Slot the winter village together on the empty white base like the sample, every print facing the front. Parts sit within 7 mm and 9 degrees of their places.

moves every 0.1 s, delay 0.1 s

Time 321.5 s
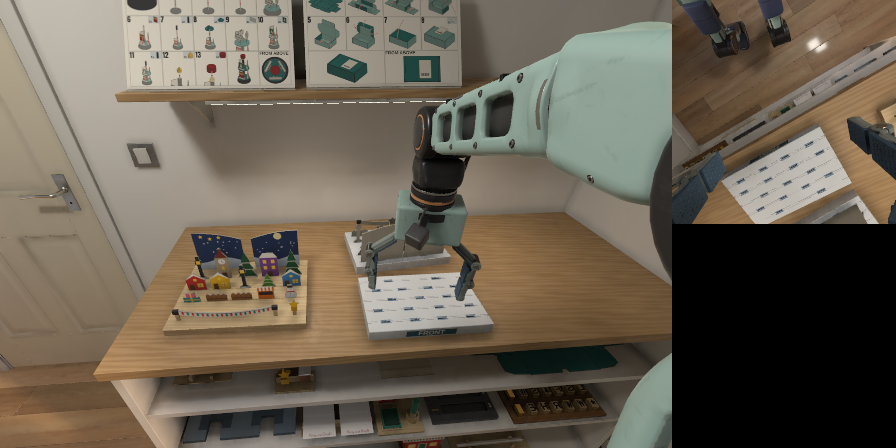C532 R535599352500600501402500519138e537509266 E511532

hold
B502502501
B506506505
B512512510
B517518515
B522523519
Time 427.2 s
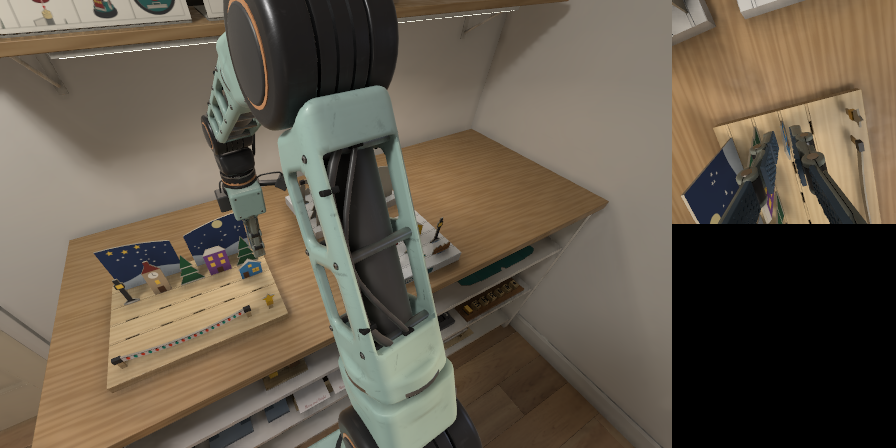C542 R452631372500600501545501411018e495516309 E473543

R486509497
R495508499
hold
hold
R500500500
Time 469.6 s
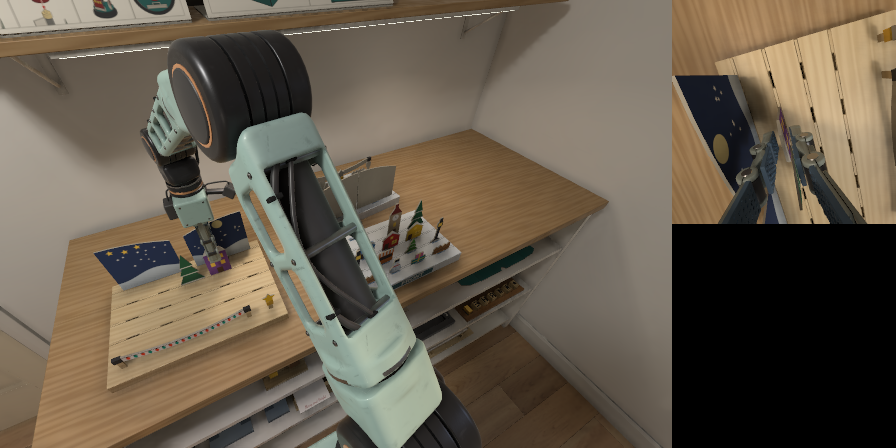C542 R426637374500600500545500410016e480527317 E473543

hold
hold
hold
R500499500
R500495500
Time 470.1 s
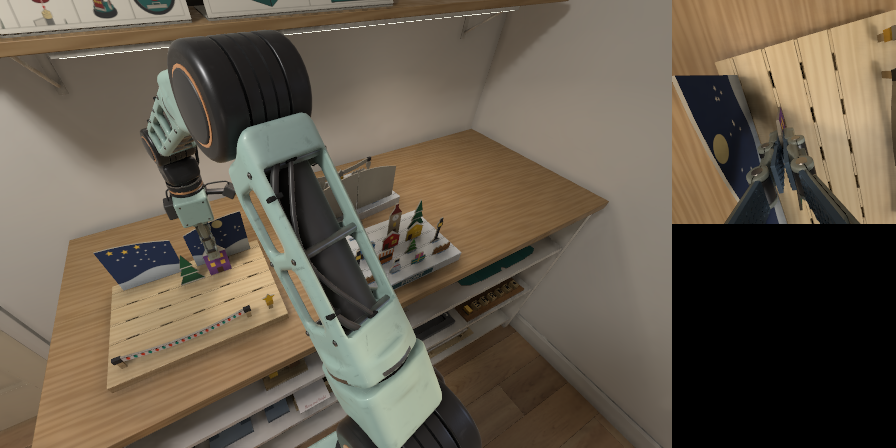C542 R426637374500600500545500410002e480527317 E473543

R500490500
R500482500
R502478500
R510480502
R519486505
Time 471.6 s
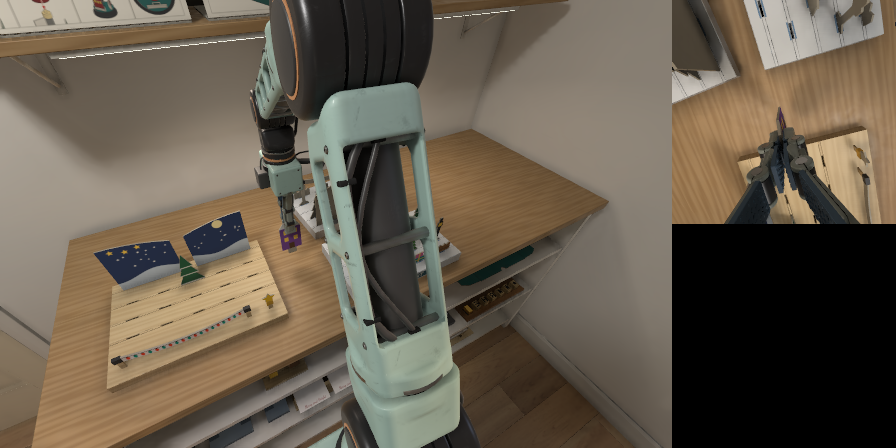C542 R477625386499600500545500411002e503515312 E473543

R552499512500499499500
R552499512
R552499513
R551499513
R549499512
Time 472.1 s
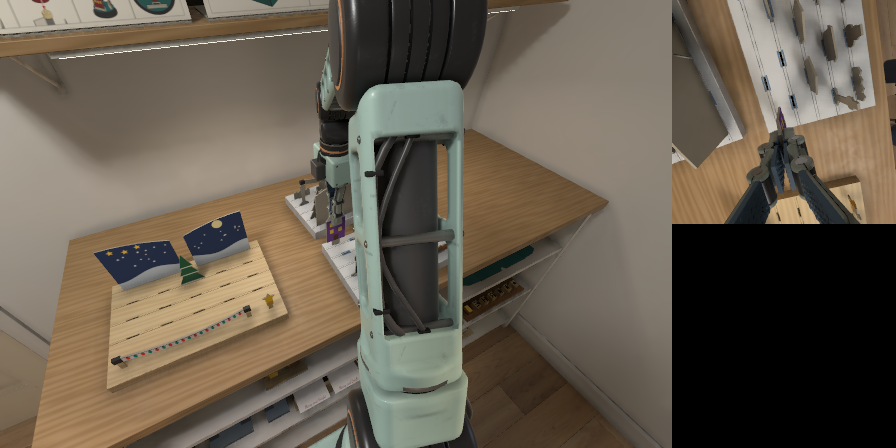C542 R505625392500600500546500411002e512516314 E473543

R545500510
R536502508
R527505506
R517507504
R507508502
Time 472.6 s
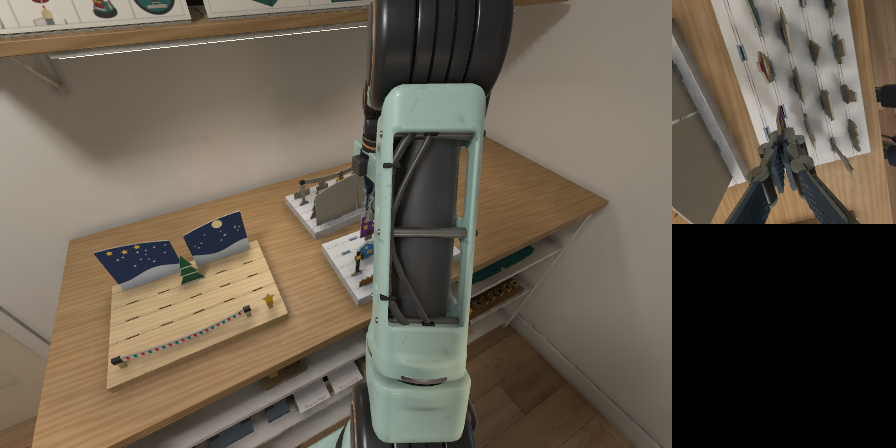C542 R523626396500600500546500411002e517517317 E473543

R502506501
hold
R500500500501500500500
hold
hold
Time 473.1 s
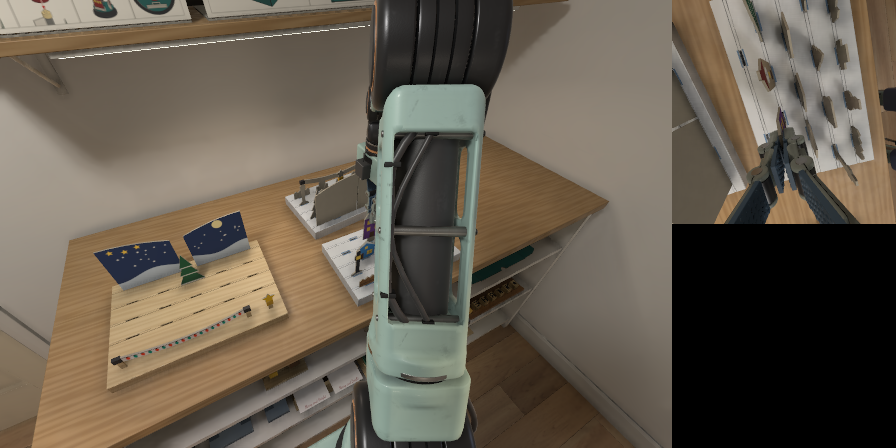C542 R524628396500600501546501411002e518518318 E473543

R500501500
R500503500
R499504499
R499506500
R500508500
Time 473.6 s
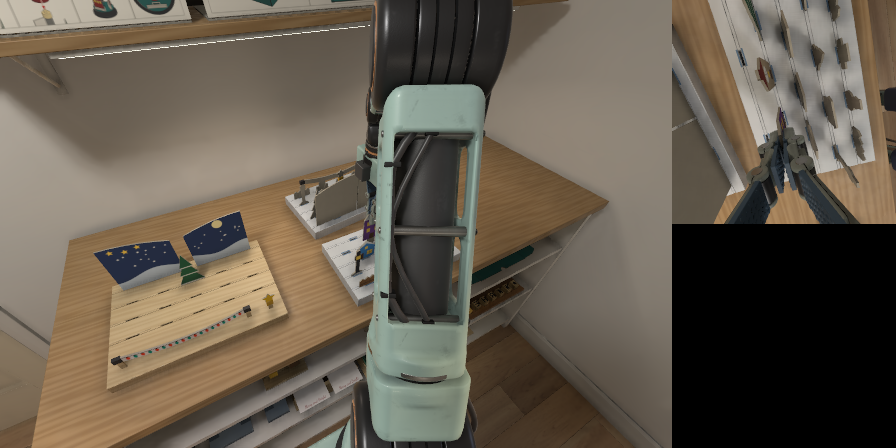C542 R524629396500600501546501411002e518518319 E473543

R500511500
R500511500
R500510500
R500506500
hold
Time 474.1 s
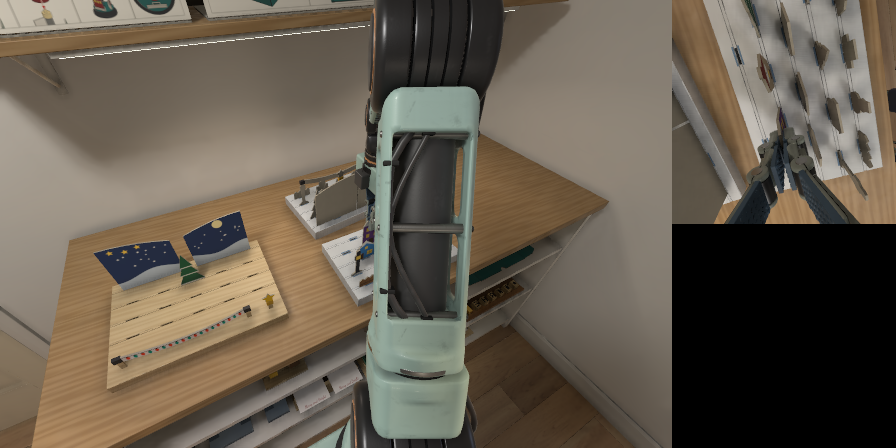C542 R524635396500600501546501411002e518519321 E473543

hold
hold
R500500500500500500512
hold
hold
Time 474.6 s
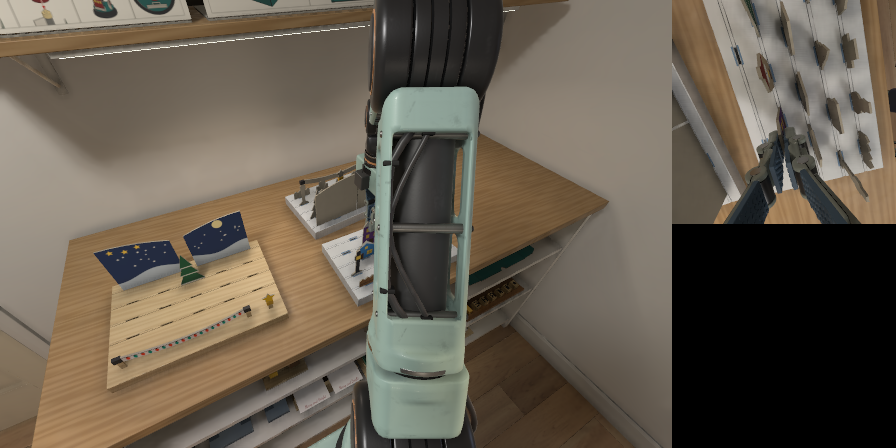C542 R524635396500600501546501411015e518519321 E473543

hold
R500499500
R500495500
R500489500
R500481500
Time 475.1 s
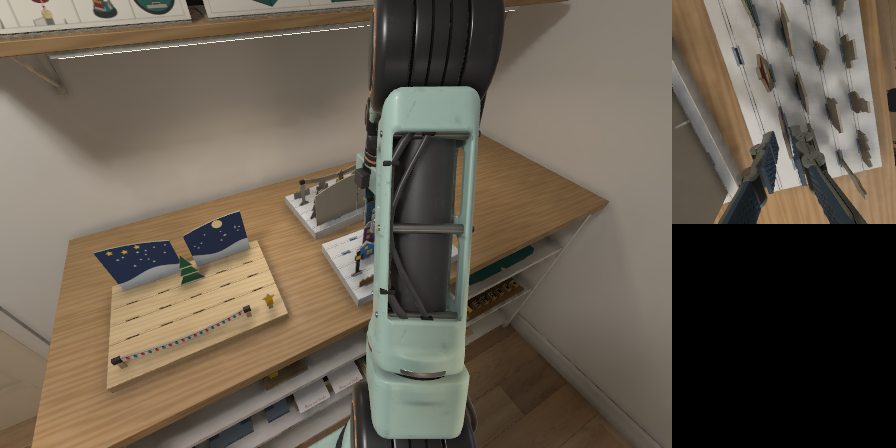C542 R524633396500600501546501411018e518519320 E473543

R499475500
R492476498
R483484495
R472492493
R462497490
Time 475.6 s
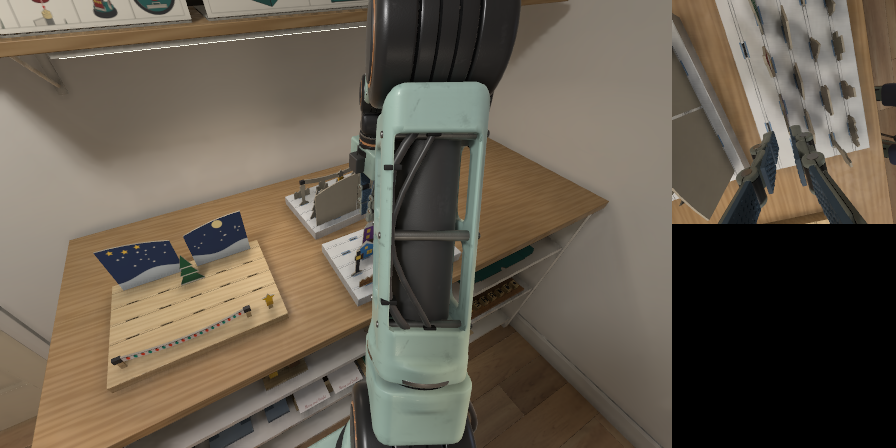C542 R517623395500600501546501411018e516516314 E473543

R454499487
R449500486
R447500485
R445499486
R447499486e482500495
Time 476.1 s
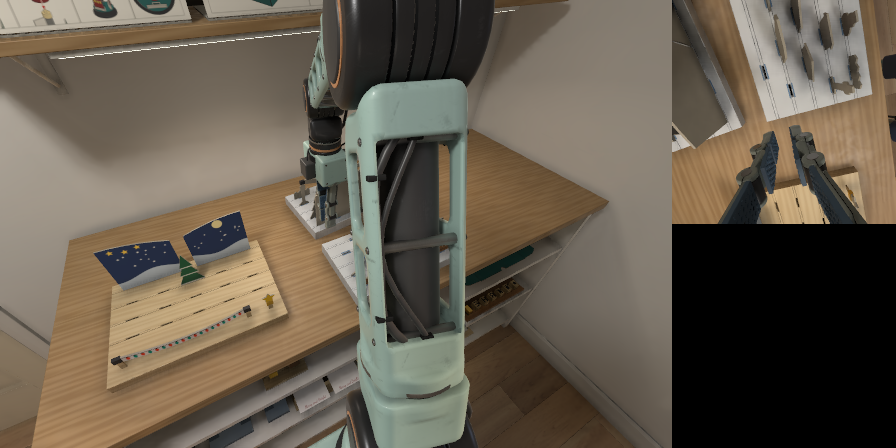C542 R492622388501600501546501411018e510514310 E473543

R447499486e481501496
R446500485499501501500
R448500486
R447499486
R447499485
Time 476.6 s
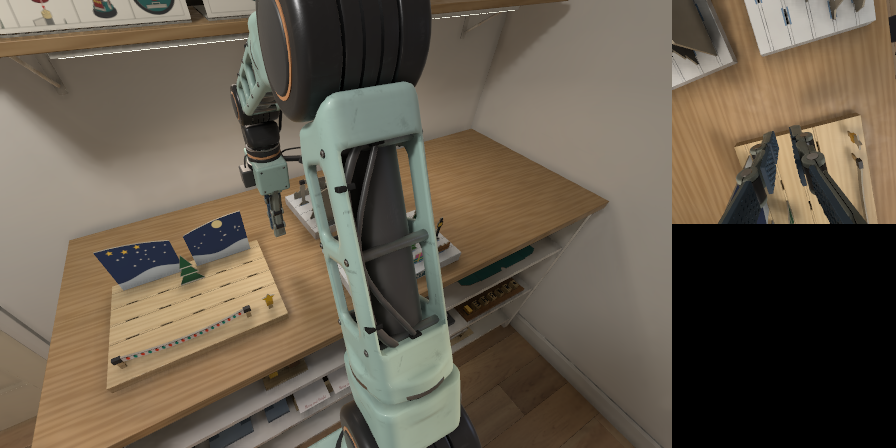C542 R463622380500600500545500411018e500515309 E473543

R447500486
R446499486
R445499485
R447499486
R449500486
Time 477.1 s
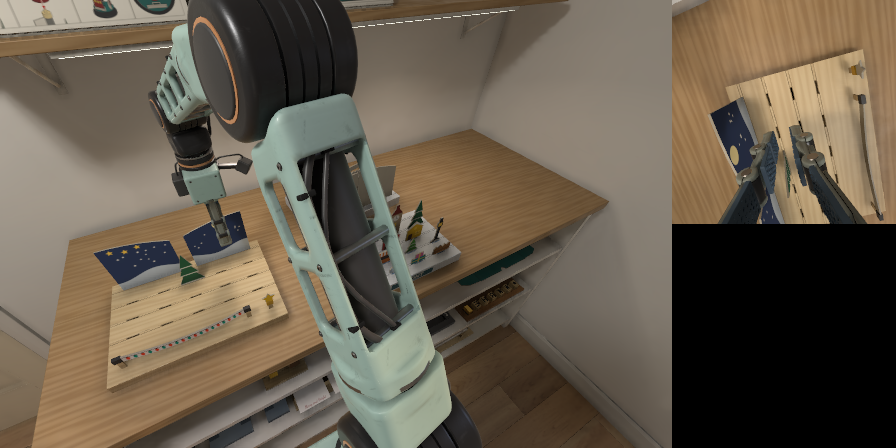C542 R431621371500600500545500411018e486520311 E473543

R452501488
R461502490
R470504492
R482507495
R491509497
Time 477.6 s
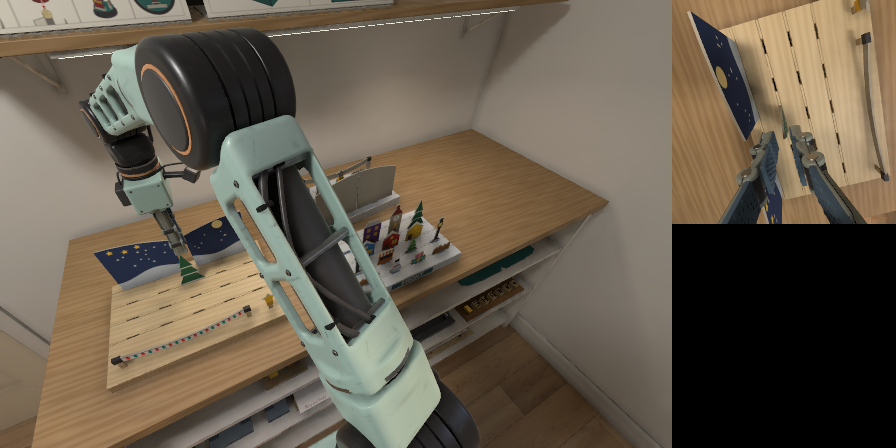C542 R412623366500600500545500411018e476526312 E473543

R497506500
hold
R500500500
hold
hold
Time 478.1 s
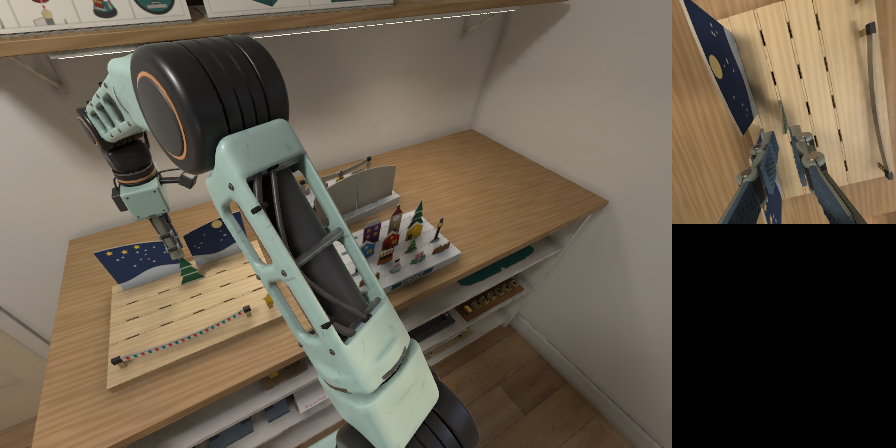C542 R411625366499600500545500411018e475527313 E473543

R500504500
R500509500
R500515500
R500519500
R500517500
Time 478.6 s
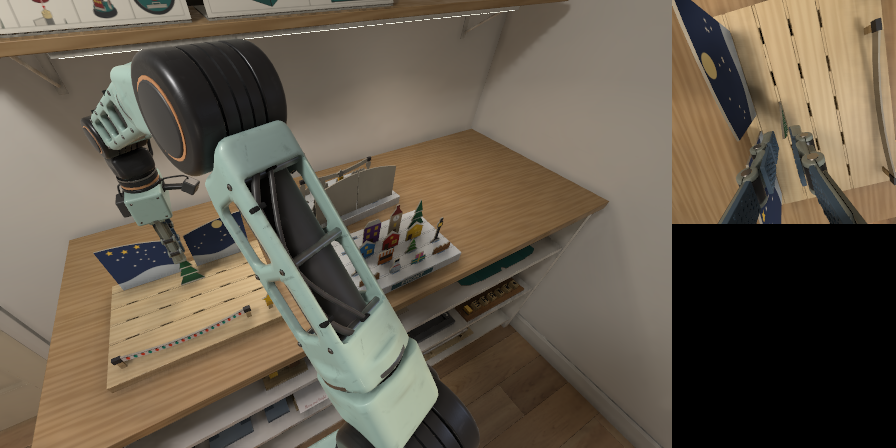C542 R411630366499600500545500411018e474528314 E473543

R500512500
R500506500
hold
R500501500
R500500500500500500482
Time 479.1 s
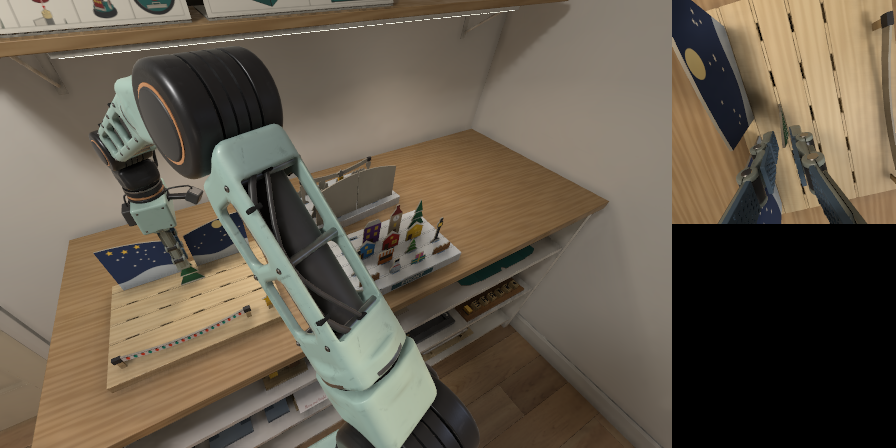C542 R411634366499600500545501411018e474529315 E473543

hold
hold
hold
hold
hold
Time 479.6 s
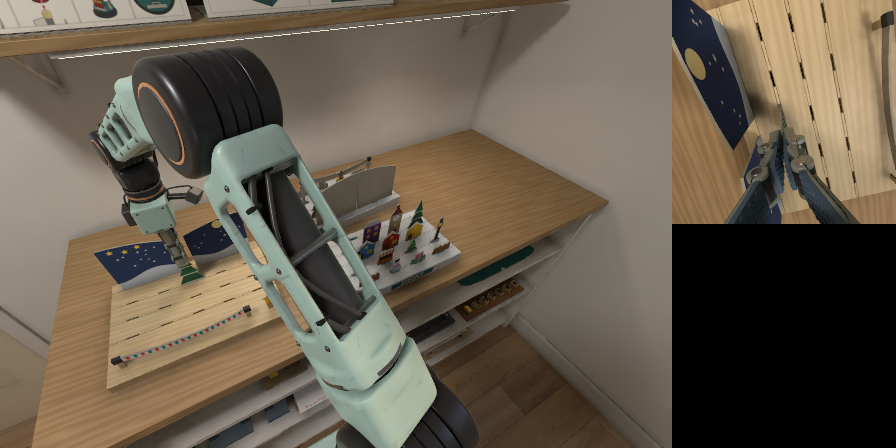C542 R411634366499600500545501411002e474529315 E473543

hold
R501495500
R501489500
R500481500
R502478500
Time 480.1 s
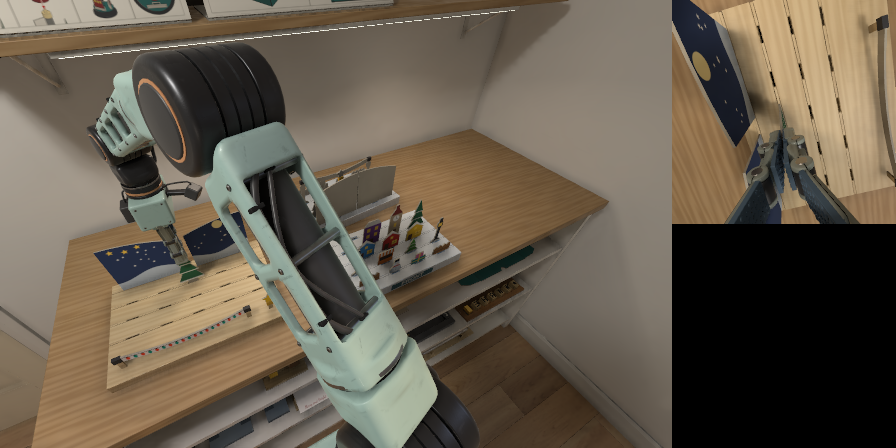C542 R411631366499600500545501411002e474528314 E473543

R512481503
R525488506
R537494509
R545497510
R551498512
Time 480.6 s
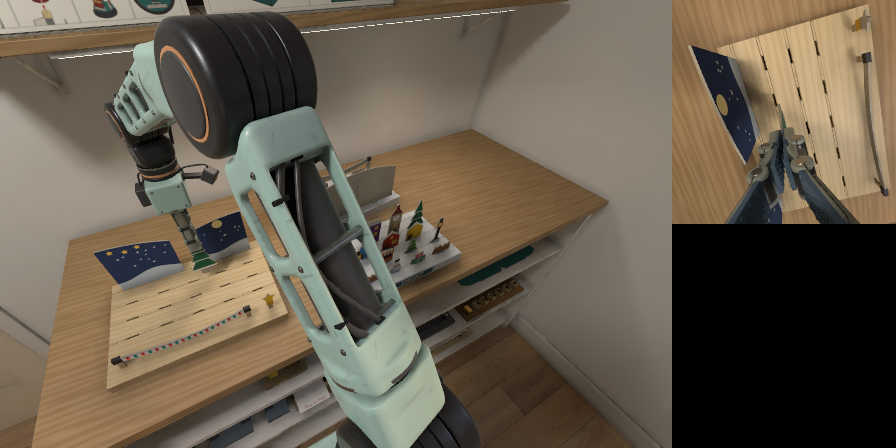C542 R426623370499600500545501411002e485521311 E473543

R554499512
R556499513
R555499512e520489492
R555499512
R554499512
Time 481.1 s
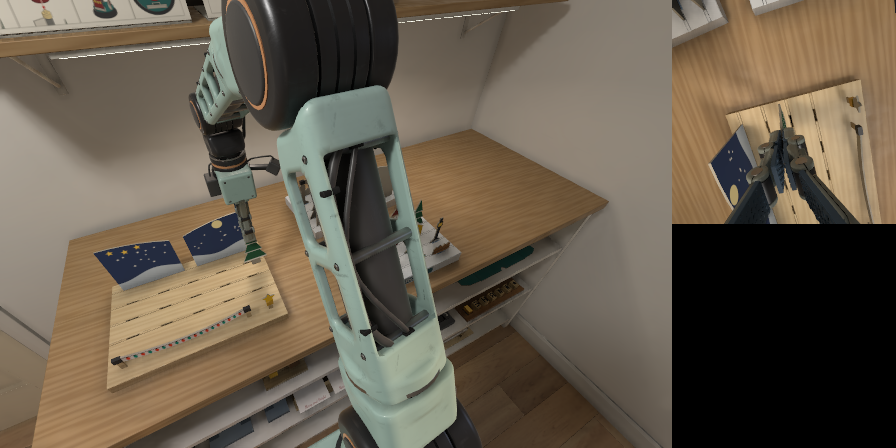C542 R456623376499600500545501411002e497515308 E473543

R555499513
R555499513500499499500
R555499512
R554499513500499499500
R553499512
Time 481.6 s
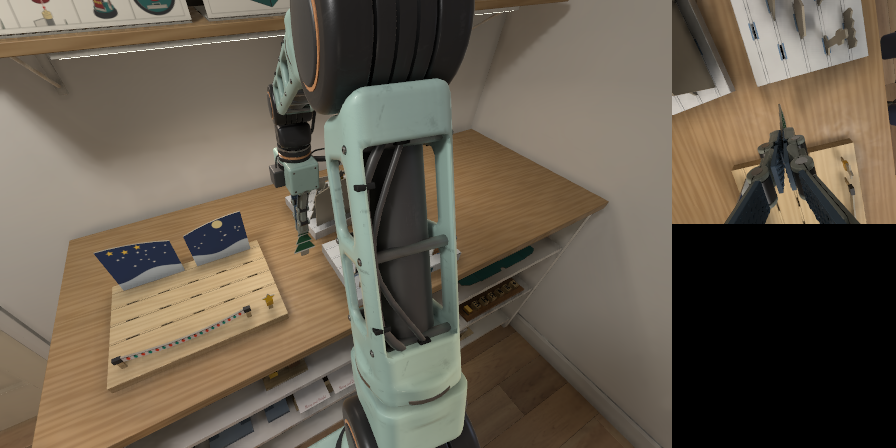C542 R486622383500600500546500411002e507513307 E473543

R549499511
R541501509
R531504508
R520508505
R510509502
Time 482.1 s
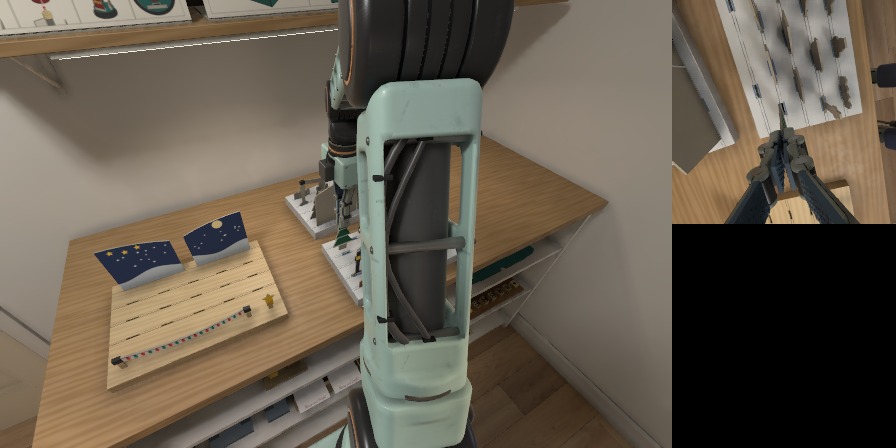C542 R505623388500600500546500411002e512513309 E473543

R503506500
hold
hold
R500501501
R499503501
R499505500
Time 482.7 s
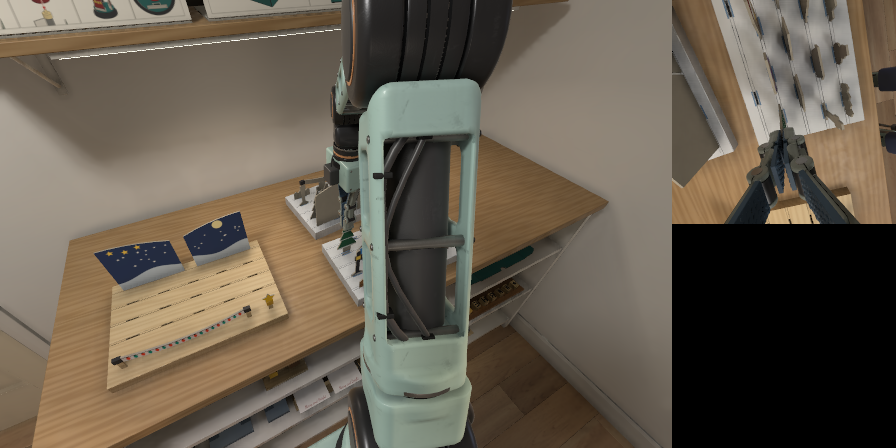C542 R507626388500600500546500411002e513514311 E473543

R500507500
R500509500
R500511500
R500511500501500500500
R500510500
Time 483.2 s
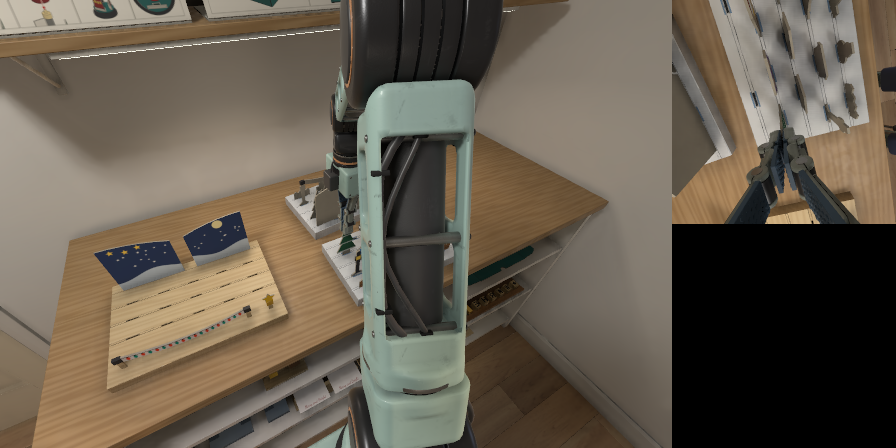C542 R507630388500600500546500411002e512515313 E473543

R500506500
hold
hold
hold
R500501500500500500512
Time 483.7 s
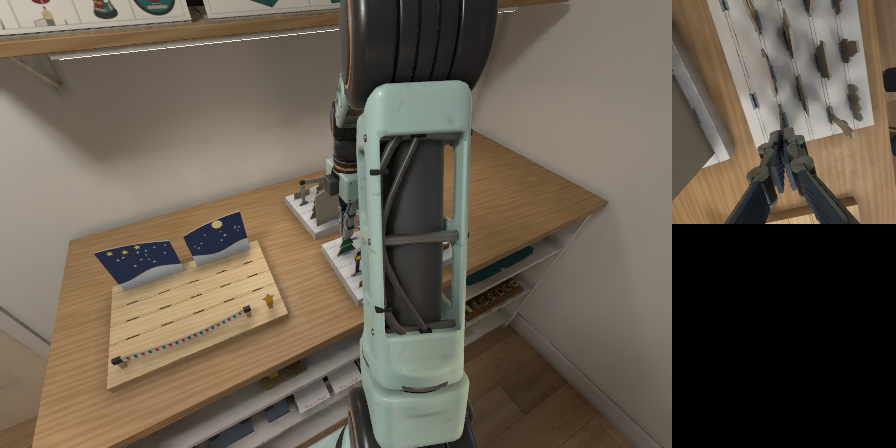C542 R507632388500600501546501411002e512515314 E473543

hold
hold
hold
R500497500
R500492500
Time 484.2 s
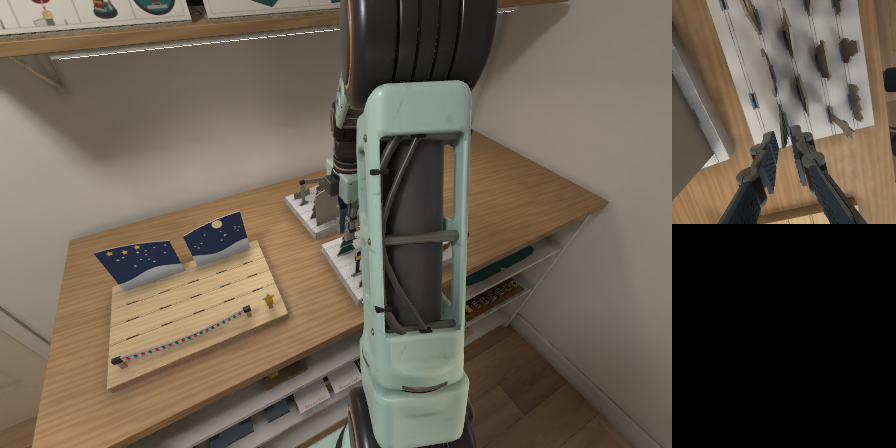C542 R507632388500600501546501411018e512515313 E473543

R500485500
R500478500
R494477499
R482483497
R469491495
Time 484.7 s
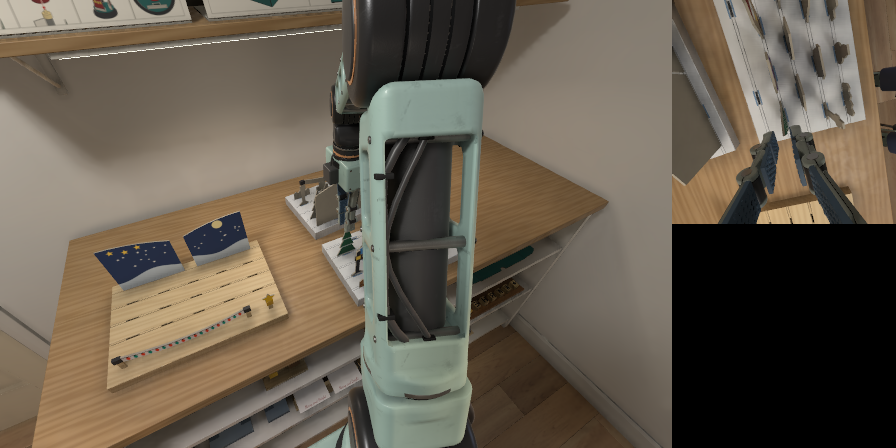C542 R505623388500600501546501411018e512513309 E473543

R459494493
R452496492499500501500
R447497491498500502500
R444497490498501503500
R443496490498501505500
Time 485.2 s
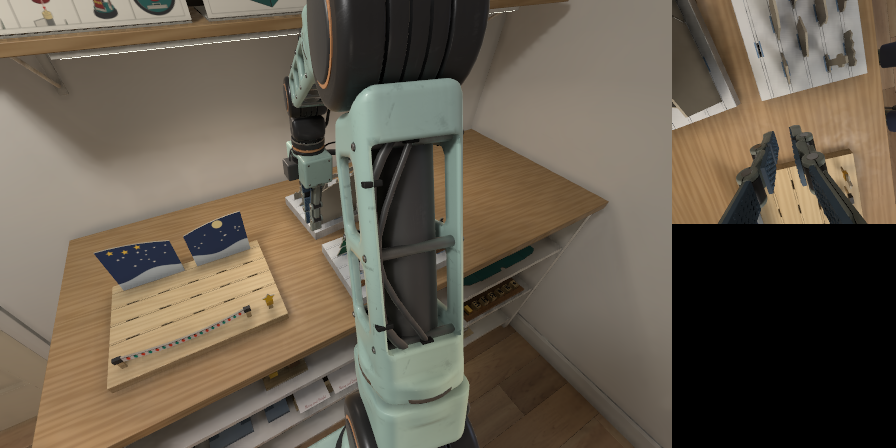C542 R484620384499600500546500411018e507513308 E473543

R444496490498500506500
R445497490497500506500
R443496490497501507500
R444496491497501506500
R446496491498500505500
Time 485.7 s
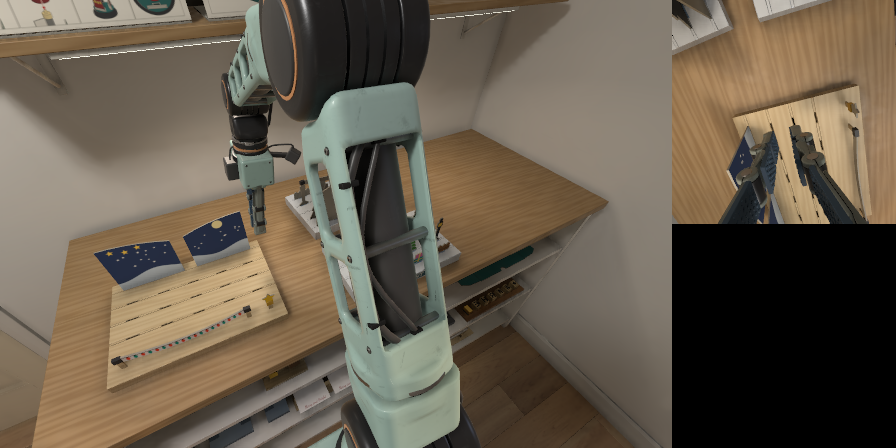C542 R450618378488599495545501411018e498517312 E473543

R445496491498500504500e479509505
R444496491
R445497491
R445497490
R444496490
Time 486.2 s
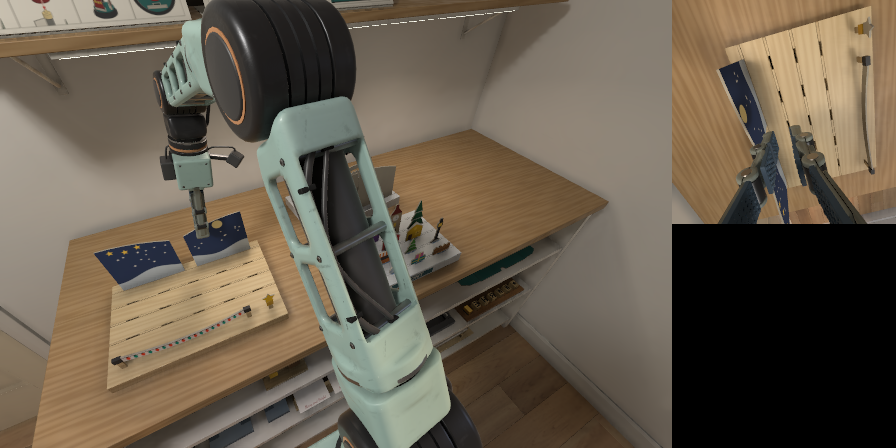C542 R420616373485599492545500411018e484523315 E473543

R445496491
R449497492
R454498492
R463501493
R475505496
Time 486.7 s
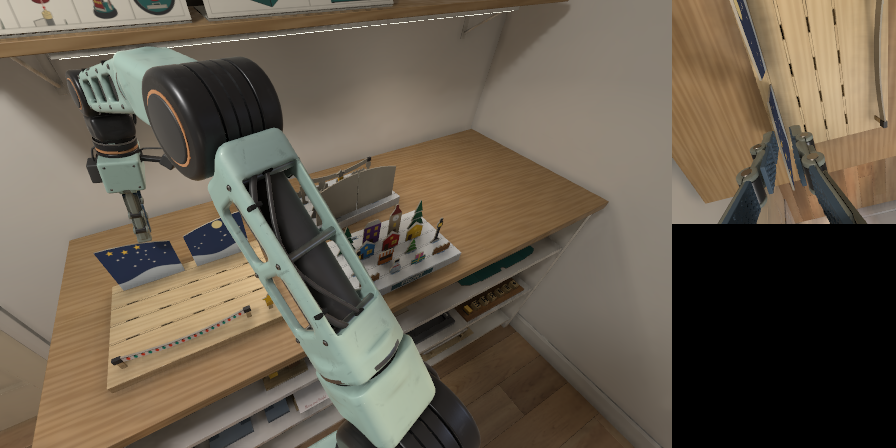C542 R395614369485599492545500411018e472533318 E473543

R486508498
R494507499
R499503500
hold
hold
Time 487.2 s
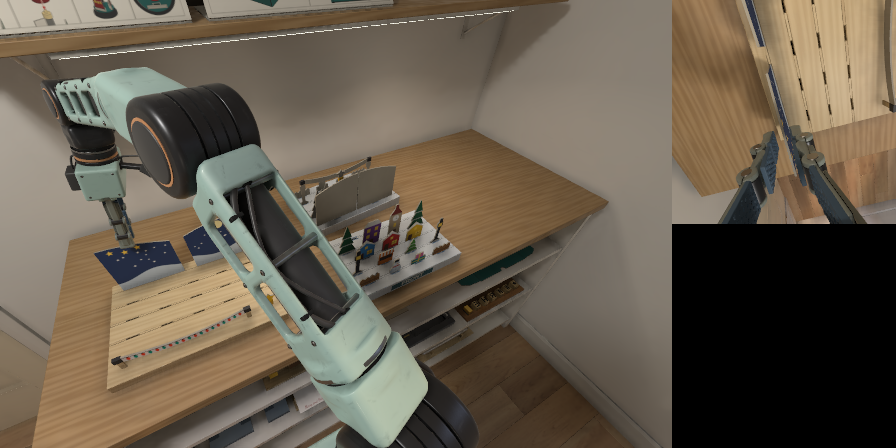C542 R387617367484598493545500411018e467538318 E473543

hold
R500504500
R499509500
R499515500
R500519500
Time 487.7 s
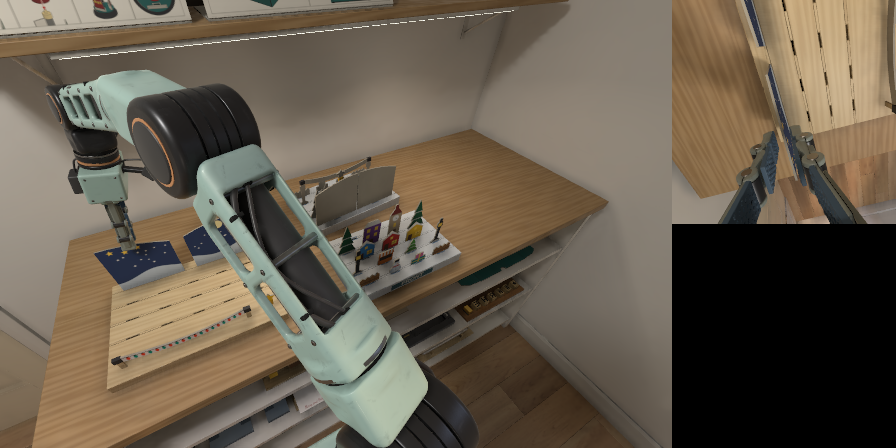C542 R387620367484598493545501411018e467538319 E473543

R501517500
R500512500
R500506501
R500503500
hold
